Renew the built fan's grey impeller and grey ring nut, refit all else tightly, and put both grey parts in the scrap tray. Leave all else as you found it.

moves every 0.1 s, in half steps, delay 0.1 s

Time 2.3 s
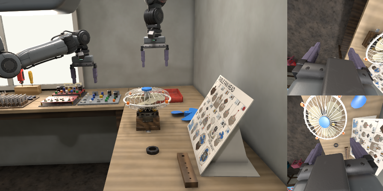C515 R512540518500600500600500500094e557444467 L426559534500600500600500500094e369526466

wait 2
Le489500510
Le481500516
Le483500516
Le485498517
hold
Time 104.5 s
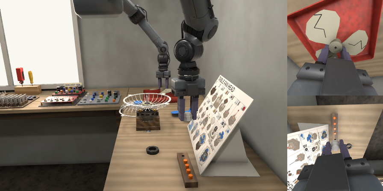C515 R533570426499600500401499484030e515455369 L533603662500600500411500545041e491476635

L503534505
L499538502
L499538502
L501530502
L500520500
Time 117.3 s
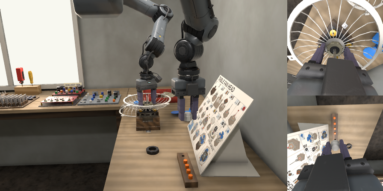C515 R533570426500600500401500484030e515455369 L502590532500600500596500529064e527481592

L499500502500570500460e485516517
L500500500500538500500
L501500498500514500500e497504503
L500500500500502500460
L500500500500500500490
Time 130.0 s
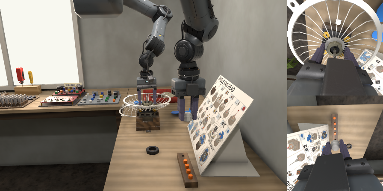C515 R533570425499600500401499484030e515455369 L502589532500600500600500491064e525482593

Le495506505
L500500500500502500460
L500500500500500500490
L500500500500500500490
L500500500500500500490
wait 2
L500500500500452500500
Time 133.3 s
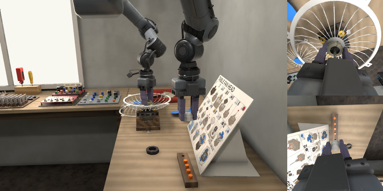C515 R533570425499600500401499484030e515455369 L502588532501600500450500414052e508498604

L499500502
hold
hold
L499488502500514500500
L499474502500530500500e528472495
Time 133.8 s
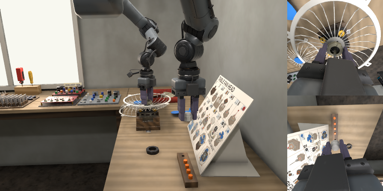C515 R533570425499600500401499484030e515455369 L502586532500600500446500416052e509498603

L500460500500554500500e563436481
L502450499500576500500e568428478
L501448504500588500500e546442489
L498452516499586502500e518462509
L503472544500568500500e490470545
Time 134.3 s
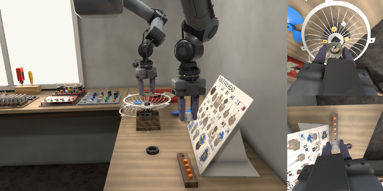C515 R533570425499600500401499484030e515455369 L502574534500600500405500469052e521483602

L508494572500550500500
L509510593500538500500
L508516601500530500500
L509518606500528500500
L509522608500528500500e421458587
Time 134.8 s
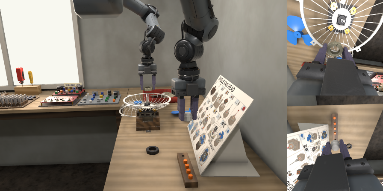C515 R533570425499600500401499484030e515455369 L504576558500600500400500505052e506474626

L511524608500526500500e421460572
L511526606501526498500e422464562
L509530606501526498500e423472550
L509532606500528500500e419486541
L509532606500528500500
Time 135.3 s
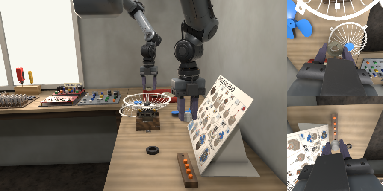C515 R533570426499600500401499484030e515455369 L507584588500600500404500529052e484466642

L510532604500526500500
L510532604500526500500
L510532604501526498500
L509532606501526498500
L510534604500526500500
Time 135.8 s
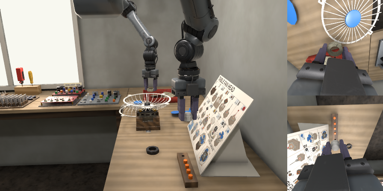C515 R533570426499600500401499484030e515455369 L509593617500600500414500552052e473463646

L510532602500526500500
L510532596500524500500e492514498
L507532584500522500500e503518495
L505530567502518499500e508516494
L505524543502510499500e512516493
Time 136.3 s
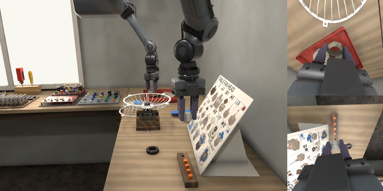C515 R533570426500600500401499484030e515455369 L511601641500600500428500569052e474467645

L502522523500506500500
L502514509
L499508502
L500504500
hold
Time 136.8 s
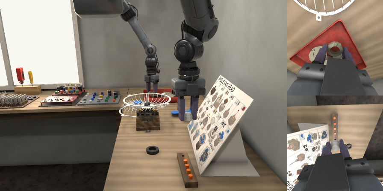C515 R533570425499600500401499484030e515455369 L512605644500600500429500571052e476469644

hold
hold
L498512499
L498526499502498501500
L499536498
L501540498500500500500
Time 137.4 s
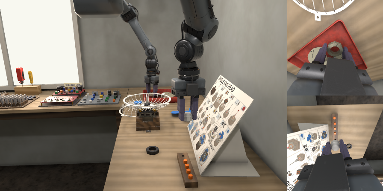C515 R533570426499600500401499484030e515455369 L511609644500600500429500570052e478473642

L498536499
L499528502
L500518500
L500510500
L500504500
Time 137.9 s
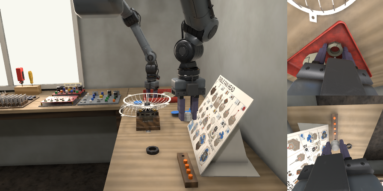C515 R533570426499600500401499484030e515455369 L511617644500600500429500570052e480478639

hold
hold
L502500501500500500510
L502500501500500500508
hold
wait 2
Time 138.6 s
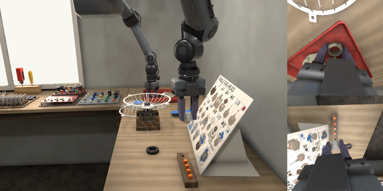C515 R533570425499600500401499484030e515455369 L511617644500600500429500570052e480479639

hold
hold
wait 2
L500490500
L498478499
L499468502
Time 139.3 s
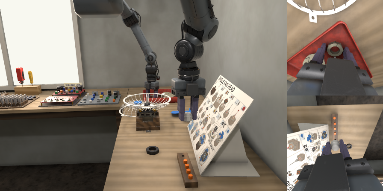C515 R533570425499600500401499484030e515455369 L511616644500600500429500570060e479477640

L498462499
L501460496
L499462489500498500504
L498464467500492500500
L496466443500488500500
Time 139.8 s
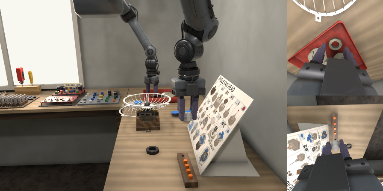C515 R533570426499600500401499484030e515455369 L511605642500600500428500569060e474469644

L496470422499486502500e494482507
L494470412499484502500e499488504
L494470403500482500500e499494502
L493470399500480500500e506498500
L494468397500480500500e514504495
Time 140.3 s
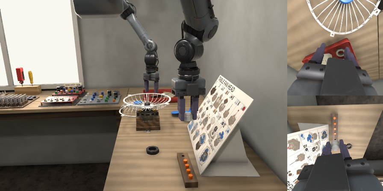C515 R533570426499600500401499484030e515455369 L510596619500600501418500558064e474466645

L494468397500480500500e520506493
L492470397498480499500
L494470397498480499500
L494470397499480502500
L494470397499480502500
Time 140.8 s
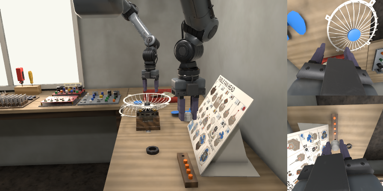C515 R533570426499600500401499484030e515455369 L508588591500600500409500541064e482470642

L494470397500480500500e564526463
L494472397500480500500
L494478395500478500500
L493484395499478502500
L493492393499478502500
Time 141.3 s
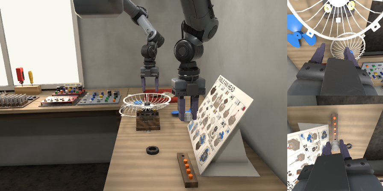C515 R533570426499600500401499484030e515455369 L506580562500600500403500522064e500480628

L493498393500478500500e570546407
L491500392500478500500e568540398
L493500393500478500500e576520385
L493500393500480500500e581498374
L495500393500480500500e572486368
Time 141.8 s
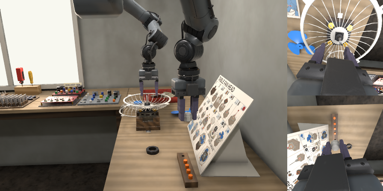C515 R533570426499600500401499484030e515455369 L504580533500600500400500502064e520487598

L495500393500478500500e555484368
L493500393500478500500e535492375
L493508393499478502500e511510387
L492520397499480502500
L493542409500482500500
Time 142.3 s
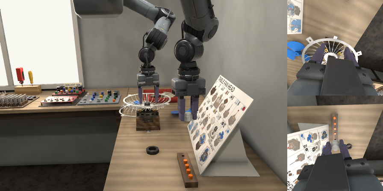C515 R533570425499600500401499484030e515455369 L503581503500600500402500482064e527488565

L494564420500484500500
L495578431498486499500e456552439
L498580437499490498500e447556451
L497570450499492498500e442556462
L496558460500492500500e445548473
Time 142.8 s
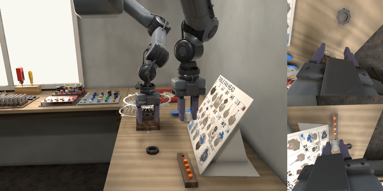C515 R533570426499600500401499484030e515455369 L502599483500600500405500470064e515502549

L498542475500494500500e462532480
L500526484
L503514490498498499500
L499508496e489510501
hold
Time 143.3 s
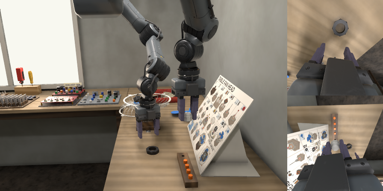C515 R533570425499600500401499484030e515455369 L501608477500600500406500465064e508507545

hold
L502500501
hold
B499499501
B497491511
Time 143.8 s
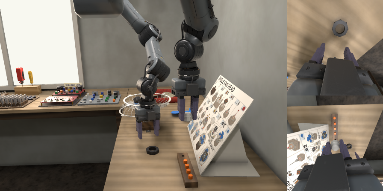C515 R533570426499600500401499484030e515455369 L501608477500600500406500465064e508507545

B494476527
B491462543
B490456549
B491460545
B494472532
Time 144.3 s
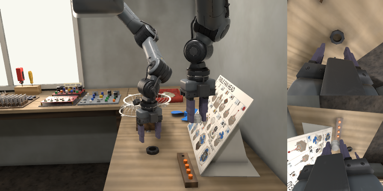C515 R542570419499600500404499471030e533455360 L504608466500600499411499454064e501507534

B497488515
hold
hold
hold
hold
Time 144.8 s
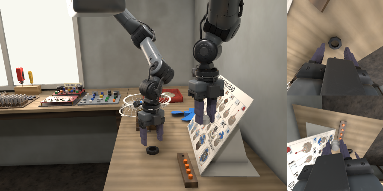C515 R545570418500600500405499467030e537455359 L505608464500600500414500450064e500507532

hold
hold
hold
hold
hold
hold
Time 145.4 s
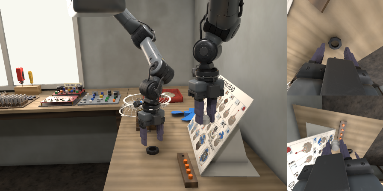C515 R545570418500600500405499467030e537455359 L505608463500600500413500450064e500507532

hold
Le491510504
Le472526511
Le457536515
Le453536514
Le451536512
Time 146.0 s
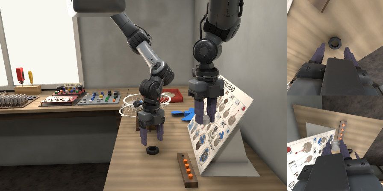C515 R545570418500600500405499467030e537455359 L505608463499600500413499450064e492514534

Le450534510
Le448530507
Le449526505
L501508498500482500500
L501516498501460498500
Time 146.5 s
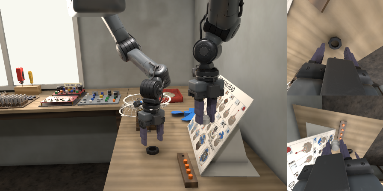C515 R545570418499600500405499467030e537455359 L505609463499600500416499445064e479521536

L503524497501450498500
L501534498500450500500
L501534498500468500500
L501526498501488498500e491504496
L502516501
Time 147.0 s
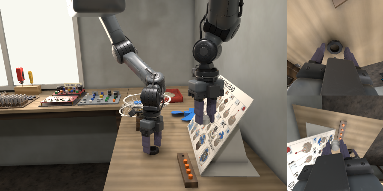C515 R545570418500600500405499467030e537455359 L505617463500600500439500421064e475523534

L498510501
hold
L501502498
hold
L500500500
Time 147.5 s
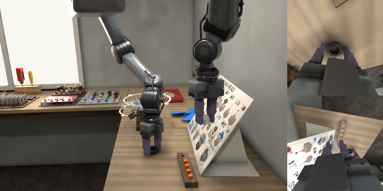C515 R545570418500600500405499467030e537455359 L505618463500600500439500421064e475523533

hold
hold
L500500500500500500472
hold
hold
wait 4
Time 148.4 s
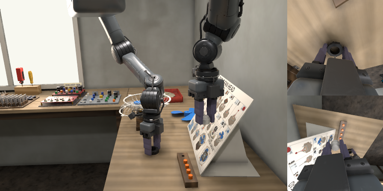C515 R545570418500600500405499467030e537455359 L505618463500600500439500421051e475523533

L500490500
L500478500499500502500
L498466506499490502500
L498456514500480500500
L498444531500462500500
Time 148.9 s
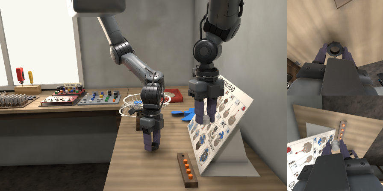C515 R545570418499600500405499467030e537455359 L505611464500600500445500416051e471525537

L499436543500444500500
L498428555500428500500
L498420564500418500500
L496418569502412501500
L497418574504408501500
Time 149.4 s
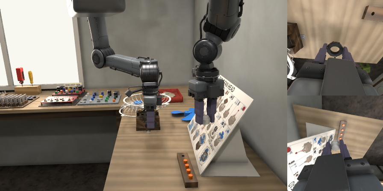C515 R545570418499600500405499467030e537455359 L504590479500600499510499401051e443530539

L497430576502404501500
L496444578502400501500
L496460578502400501500e447492507
L497472576502400501500
L497480576500400500500
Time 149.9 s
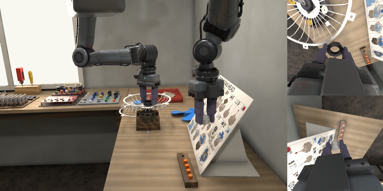C515 R545570418499600500405499467030e537455359 L503576500500600500586500449051e425528539

L497482576500400500500
L497484576502400501500
L497484574502402501500e471490509
L499484574500404500500
L498488572500404500500
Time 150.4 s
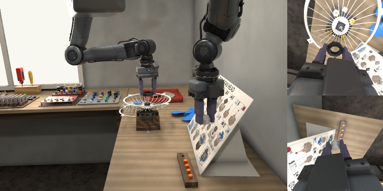C515 R545570418500600500405499467030e537455359 L502572521500600499592501540051e415525541

L496494563502418501500
L497502549502438501500
L499514529502462501500
L499528512502484501500
L501538502
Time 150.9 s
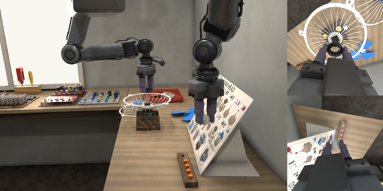C515 R545570418500600500405499467030e537455359 L502574532499600500560500580051e412524544

L500544500
L500542500
L500532500
L501520498
L501510498
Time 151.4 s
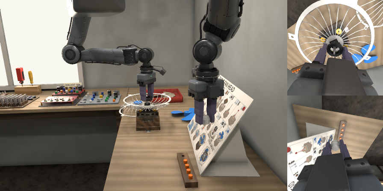C515 R545570418500600500405499467030e537455359 L502584532499600500561500580051e413524545

L500506500
hold
hold
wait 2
L498504499
L498510499
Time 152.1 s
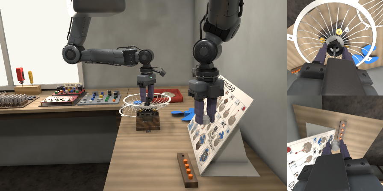C515 R545570418500600500405499467030e537455359 L502585532500600500561500580051e412524546

L498512499501500498500
L500512500
L500510500
L501510498
L500508500
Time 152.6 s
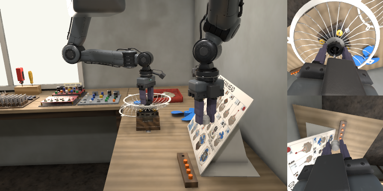C515 R545570418500600500405499467030e537455359 L501588532500600500561500579051e412524547

hold
L500502500
L502500501
hold
hold
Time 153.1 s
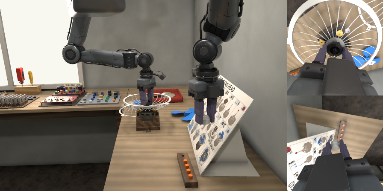C515 R545570418499600500405499467030e537455359 L501589532500600500560500580051e413524546

L502500501501550498500
L502500501501600498500
L502500501501616498500
L500500500501616498500
L500500500501616498500
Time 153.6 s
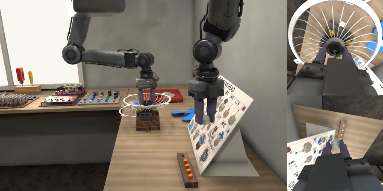C515 R545570418500600500405499467030e537455359 L502589532500600500599500511051e413524544

L500500500501618498500
L500500500501618498500
L500500500501616498500
L500500500501616498500
L500500500501618498500
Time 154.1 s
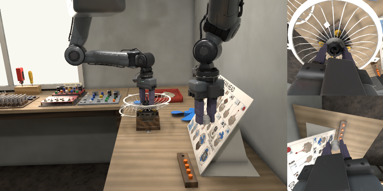C515 R545570418500600500405499467030e537455359 L502589532501600500553500415051e417526541

L500500500500618500500
L500500500500616500500
L500500500501616498500
L500500500499618498500e509500488
L500500500501616498500e499498498
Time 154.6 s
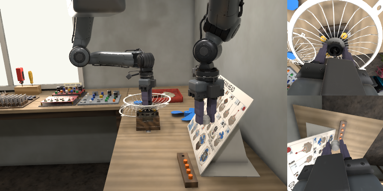C515 R545570418500600500405499467030e537455359 L502589532500600500447500415051e422527537

L500500500501616498500e495498503
L499500502500618500500e496498499
L499500502501618498500e499496504
L499500502501616498500e499498504
L499500502501618498500e500496500
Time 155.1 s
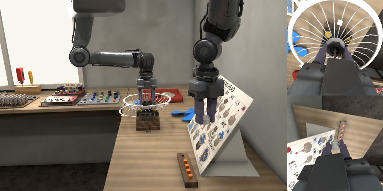C515 R545570418500600500405499467030e537455359 L502589532500600500400500509051e422527537

L499500502501620498500e497498505
L501500502500612500513e495498505
L501500502500588500500
L501500502500560500500e498500506
L501500502500532500500
